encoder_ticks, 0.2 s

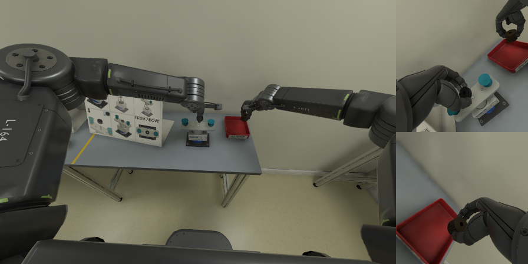R joints 102 40 -120 84 -108 39 -131, 646 -210 102, 0 0 -100, 99 15 0, 27, tips 12 18 104, 20 58 105, 6 58 105, -9 36 47, -18 35 43. L joints 109 22 -112 103 65 -66 88, 548 17 171, 0 0 -100, -100 5 0, 21, tips 13 -22 104, 20 -55 105, 5 -55 105, -8 -35 47, -18 -35 43. Torso joints 706. Base. Head 3 49. Camera 133 3 553, 66 3 -75, 5 -100 0
3203,2503,677,3004,823,2492,558,27,12,18,104,20,58,105,6,58,105,-9,36,47,-18,35,43,3285,2296,775,3222,2790,1301,3045,21,13,-22,104,20,-55,105,5,-55,105,-8,-35,47,-18,-35,43,706,0,0,2048,2080,2602

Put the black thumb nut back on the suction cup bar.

3203,2503,677,3004,823,2492,559,12,14,32,101,19,50,103,5,50,102,-9,36,47,-18,35,43,3261,2286,747,3200,2755,1309,3080,6,14,-36,100,19,-49,103,5,-48,102,-9,-34,48,-18,-35,43,706,0,0,2048,2081,2602
